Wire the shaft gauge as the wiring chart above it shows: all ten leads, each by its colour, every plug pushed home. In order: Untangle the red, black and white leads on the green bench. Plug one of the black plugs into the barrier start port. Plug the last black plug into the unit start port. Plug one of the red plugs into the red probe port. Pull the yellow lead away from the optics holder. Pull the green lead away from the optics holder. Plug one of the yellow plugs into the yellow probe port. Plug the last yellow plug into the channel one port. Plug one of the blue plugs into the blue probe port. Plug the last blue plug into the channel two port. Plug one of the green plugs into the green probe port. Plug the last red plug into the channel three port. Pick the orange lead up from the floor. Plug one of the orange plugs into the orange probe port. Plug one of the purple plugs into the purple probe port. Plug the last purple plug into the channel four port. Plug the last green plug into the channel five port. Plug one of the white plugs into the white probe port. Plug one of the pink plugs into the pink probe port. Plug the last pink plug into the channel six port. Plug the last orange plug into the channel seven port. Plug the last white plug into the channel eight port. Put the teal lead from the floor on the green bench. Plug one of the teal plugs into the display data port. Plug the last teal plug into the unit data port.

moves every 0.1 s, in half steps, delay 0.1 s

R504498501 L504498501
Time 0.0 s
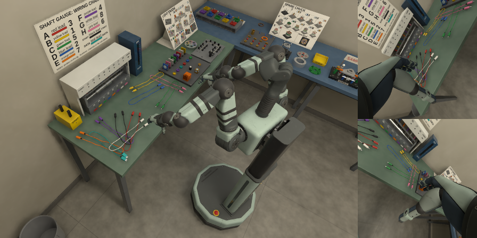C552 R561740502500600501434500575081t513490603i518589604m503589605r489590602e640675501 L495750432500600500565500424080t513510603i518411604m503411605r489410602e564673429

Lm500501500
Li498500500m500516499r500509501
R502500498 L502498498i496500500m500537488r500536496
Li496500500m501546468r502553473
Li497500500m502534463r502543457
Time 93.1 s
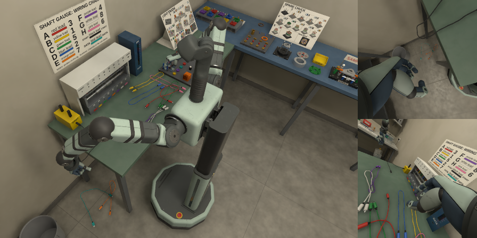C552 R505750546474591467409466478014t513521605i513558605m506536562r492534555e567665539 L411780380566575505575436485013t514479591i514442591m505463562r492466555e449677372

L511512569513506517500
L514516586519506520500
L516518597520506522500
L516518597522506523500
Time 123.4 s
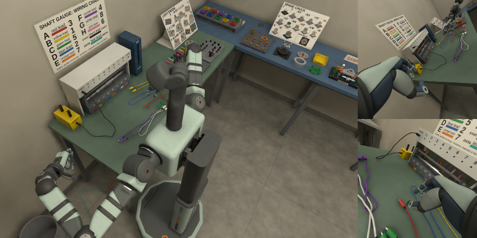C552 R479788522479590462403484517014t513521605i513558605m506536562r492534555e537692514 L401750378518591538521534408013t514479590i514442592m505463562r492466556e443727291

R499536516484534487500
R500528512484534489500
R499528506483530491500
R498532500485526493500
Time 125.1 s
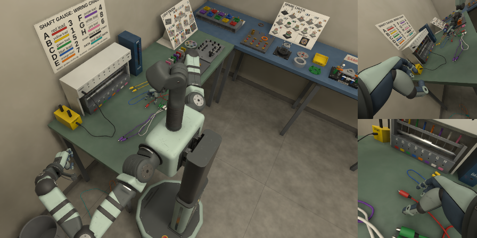C552 R477802523476586455412500547046t512500606i512581606m506536562r492534555e535701517 L401750378518591538521534408013t514479590i514442592m505463562r492466556e443726291

Rt500496499
hold
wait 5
Rt500503501i500491500
Rt500507501i500488495
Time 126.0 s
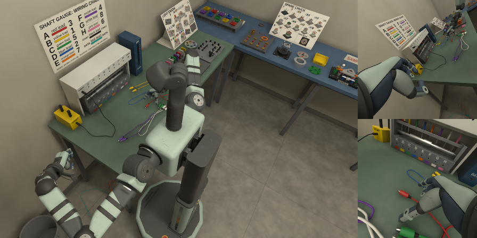C552 R477802523476586455412500547058t513490603i512586604m506536562r492534555e535701517 L401750378518591538521534408013t514479590i514442592m505463562r492466556e443726291

Rt500509499i500487491
Rt500510494i500490488
Rt500510489i501491492
Rt500510488i501491496
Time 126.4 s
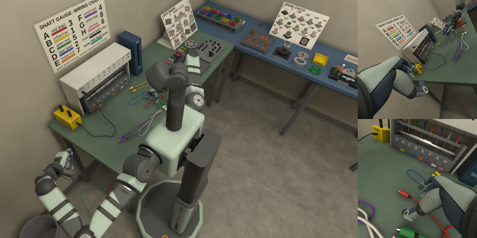C552 R477802523476586455412500547037t513503599i513569592m506536562r492534555e535701517 L401750378518591538521534408013t514479590i514442592m505463562r492466556e443726291

Rt500510491i501490499
Rt500510496i500495500
Rt501511499i501495500
Rt500504500
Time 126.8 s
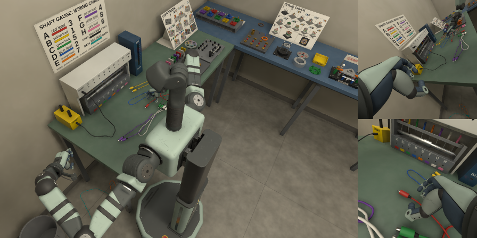C552 R477802523476586455412500547020t513516591i514560591m506536562r492534555e535701517 L401750378518591538521534408013t514479590i514442592m505463562r492466556e443726291

hold
Rt500500499i500499500
Rt501502500
hold
Rt500502499i500497499m500500499
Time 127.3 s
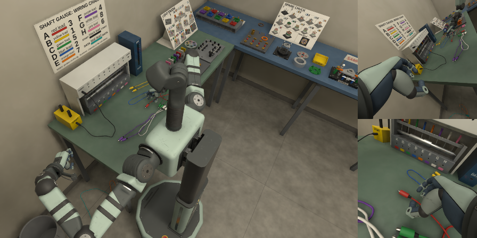C552 R477802523476586455412500547016t514519591i514558591m506536562r492534555e535701517 L401750378518591538521534408013t514479590i514442592m505463562r492466556e443726291

Rt500501500i499500500m499500500
Rt500501500i500499500
Ri500501500
Ri500501500
hold
R495504495
R486512487
